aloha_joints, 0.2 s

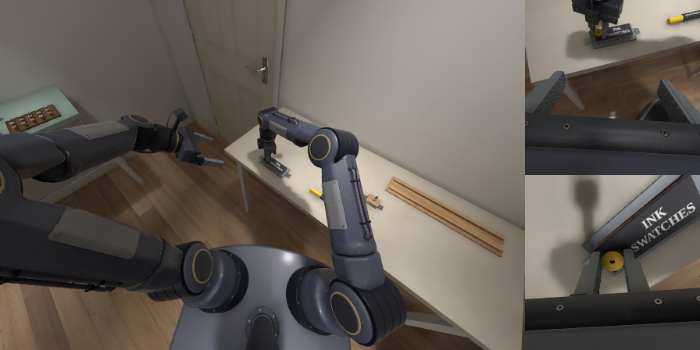R joints -23 73 8 48 -27 70 -73, 589 70 36, 0 0 -100, -93 -37 0, 25. L joints 14 1 -8 116 37 53 79, 420 237 233, 43 -61 -67, -81 -58 1, 110. Torso joints 531. Base. Camera 44 12 683, 56 8 -83, 15 -99 0
[0.251, 0.010, -0.139, 2.016, 0.648, 0.919, 1.372, 1.00, -0.409, 1.281, 0.138, 0.843, -0.472, 1.223, -1.279, 0.23, 0.531, 0.000, 0.000, 0.000]

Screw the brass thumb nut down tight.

[0.251, 0.010, -0.139, 2.016, 0.648, 0.919, 1.372, 1.00, -0.444, 1.274, 0.049, 0.851, -0.383, 1.204, -0.797, 0.18, 0.531, 0.000, 0.000, 0.000]
